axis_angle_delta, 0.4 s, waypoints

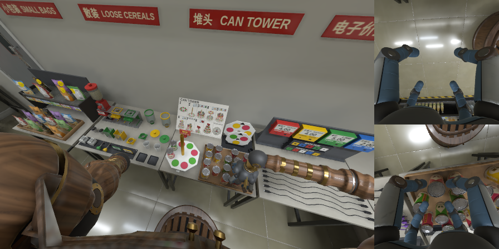R 429 -243 109, 0 -1 -100, 83 56 0, 72, tips 0 -46 179, 45 0 179, 0 46 178, -46 0 179. L 80 782 27, 0 0 -100, 64 -77 0, 120, tips 0 70 179, 69 0 179, 0 -69 179, -69 0 179. Base. Camera 110 19 934, 63 15 -76, 23 -97 0

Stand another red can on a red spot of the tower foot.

right position: -0.2 0.1 -2.7; gripper: 5.5; thumb: 0.0 0.7 0.0; index: -0.7 0.0 0.0; middle: 0.0 -0.6 0.0; ring: 0.8 0.0 -0.1
left position: 0.0 0.0 0.0; gripper: 12.1; thumb: 0.0 0.0 0.0; index: 0.0 0.0 0.0; middle: 0.0 0.0 0.0; ring: 0.0 0.0 0.0
base: 0.0 0.0 0.0
